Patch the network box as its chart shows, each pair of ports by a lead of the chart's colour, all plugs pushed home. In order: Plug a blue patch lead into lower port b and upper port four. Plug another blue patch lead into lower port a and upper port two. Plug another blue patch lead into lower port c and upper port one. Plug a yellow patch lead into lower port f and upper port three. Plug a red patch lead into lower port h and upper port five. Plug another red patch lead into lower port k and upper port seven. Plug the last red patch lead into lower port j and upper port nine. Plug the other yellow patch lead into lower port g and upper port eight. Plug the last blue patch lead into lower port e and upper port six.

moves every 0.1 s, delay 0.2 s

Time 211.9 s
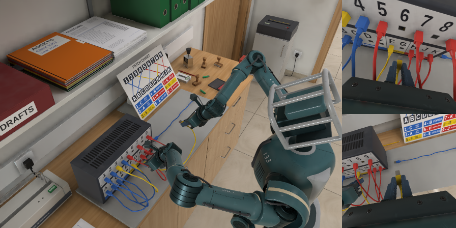C541 R510735501445574538556500583014e588673536 L468765468447577536556500583014e507691381

L496500503
L498500501
hold
hold
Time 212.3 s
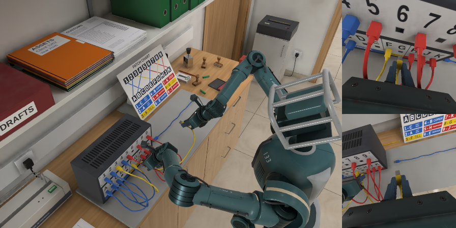C541 R510736502445574537556500583014e588673536 L464768471447577536556500583014e506694384

hold
L498500501
L496500502
L495500502
L495500502
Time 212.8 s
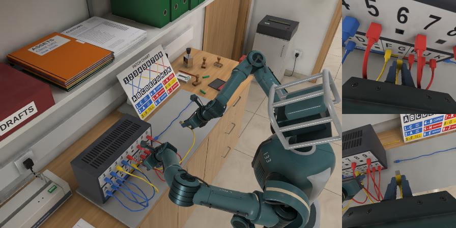C541 R510736502445574537556500583014e588673536 L464768471446577536556500583014e506694384

L495500503
L495500503
L495500503
L495500503
